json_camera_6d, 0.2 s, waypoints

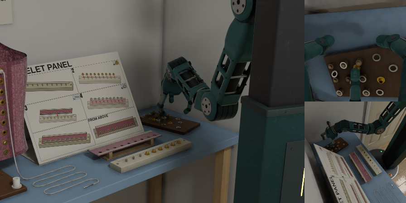R 81 23 1902, 2 77 64, 16 62 -76, 76, tips 0 -47 153, 40 23 152, -40 23 152. Base. Camera 1391, 3 -95 -30
{"arm": {"position": [0.081, 0.023, 1.902], "rotation": [0.987, -0.117, 0.114, 0.162, 0.625, -0.764], "gripper": 0.076, "thumb": [0.000, -0.047, 0.153], "index": [0.040, 0.023, 0.152], "middle": [-0.040, 0.023, 0.152]}, "base": [0.000, 0.000, 0.000]}

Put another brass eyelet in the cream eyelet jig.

{"arm": {"position": [0.092, 0.026, 1.894], "rotation": [0.986, -0.118, 0.114, 0.163, 0.624, -0.764], "gripper": 0.076, "thumb": [0.000, -0.047, 0.153], "index": [0.040, 0.023, 0.152], "middle": [-0.040, 0.023, 0.152]}, "base": [0.000, 0.000, 0.000]}
